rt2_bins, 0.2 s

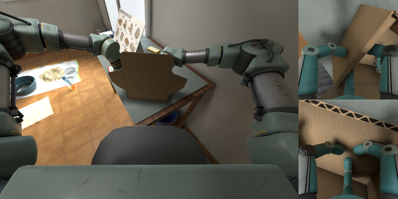R 518 -32 18, 9 22 -97, -36 -90 -24, 22, tips 0 -18 133, 16 10 133, -17 9 133. L 516 110 60, 1 -24 -97, 80 -58 15, 15, tips 0 20 130, 12 -6 129, -13 -3 129. Base. Head 0 54. Camera 98 0 494, 59 0 -81, 0 -100 0

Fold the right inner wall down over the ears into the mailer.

0 128 128 128 128 128 128 209 128 128 128 128 128 128 129 129 127 128 128 128 128 128 128 255 128 125 128 125 130 127 131 129 127 128 128 128 128 128
